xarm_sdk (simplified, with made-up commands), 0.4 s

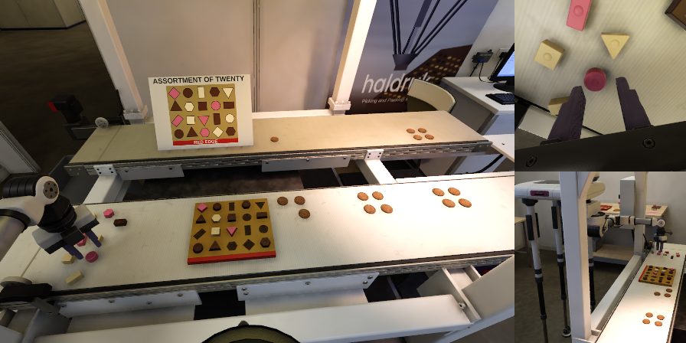R 600 428 46, 0 -1 -100, 72 -69 0, 35. Base. Head -4 42. Camera 253 -6 614, 74 -5 -67, -7 -100 0
arm.set_servo_cartesian([599.6, 428.4, 46.2, 179.9, 0.4, 46.2])
arm.set_gripper_position(274)
base.move(0.0, 0.0, 0.0)
head.move(-3.9, 42.3)

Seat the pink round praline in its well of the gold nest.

arm.set_servo_cartesian([596.6, 434.2, 41.2, 180.1, 0.3, 46.3])
head.move(-3.9, 42.5)
